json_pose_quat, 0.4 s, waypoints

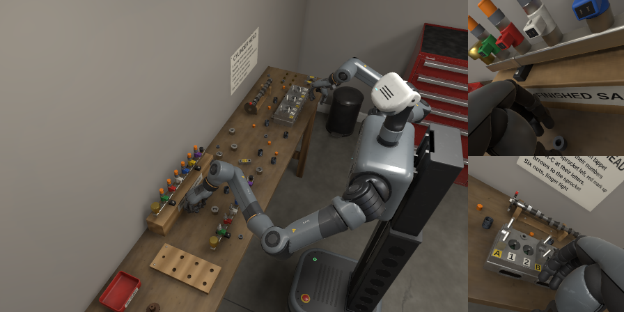R 342 -523 160, 1 1 -100, 92 -40 0, 36, tips 17 21 123, 26 73 125, 6 73 124, -13 40 66. L 668 208 37, 0 -1 -100, -76 -66 0, 28, tips 17 -25 124, 26 -69 125, 6 -69 124, -13 -40 67. Base. Camera 211 963 1194, 26 -66 -71, -93 -36 0
{"right": {"position": [0.342, -0.523, 0.160], "rotation": [0.004, -0.836, -0.548, -0.006], "gripper": 0.036, "thumb": [0.017, 0.021, 0.123], "index": [0.026, 0.073, 0.125], "middle": [0.006, 0.073, 0.124], "ring": [-0.013, 0.040, 0.066]}, "left": {"position": [0.668, 0.208, 0.037], "rotation": [0.002, 0.910, -0.415, 0.002], "gripper": 0.028, "thumb": [0.017, -0.025, 0.124], "index": [0.026, -0.069, 0.125], "middle": [0.006, -0.069, 0.124], "ring": [-0.013, -0.040, 0.067]}, "base": [0.000, 0.000, 0.000]}

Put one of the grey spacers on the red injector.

{"right": {"position": [0.342, -0.522, 0.160], "thumb": [0.017, 0.020, 0.123], "index": [0.026, 0.072, 0.125], "middle": [0.006, 0.074, 0.124], "ring": [-0.013, 0.040, 0.067]}, "left": {"position": [0.673, 0.209, 0.028], "rotation": [0.001, 0.911, -0.412, 0.004], "gripper": 0.027, "index": [0.025, -0.069, 0.124], "middle": [0.006, -0.069, 0.125]}}
